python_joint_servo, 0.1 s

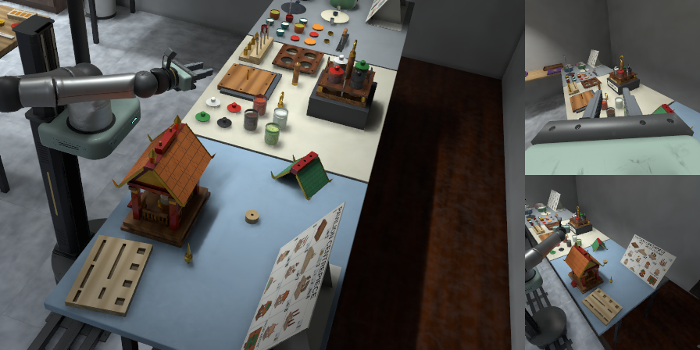R joints 97 68 108 137 22 19 -86, 431 63 1245, 48 87 -11, 88 -48 0, 37. Torso joints 577. Base. Camera 981 -1336 2149, -17 73 -66, 95 31 10
arm.servo_j([1.687, 1.181, 1.880, 2.384, 0.388, 0.333, -1.506])
arm.gripper.move(0.037)
torso.move(0.577)
base.move(0.000, 0.000, 0.000)

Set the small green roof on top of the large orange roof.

arm.servo_j([1.685, 1.175, 1.879, 2.380, 0.388, 0.335, -1.504])
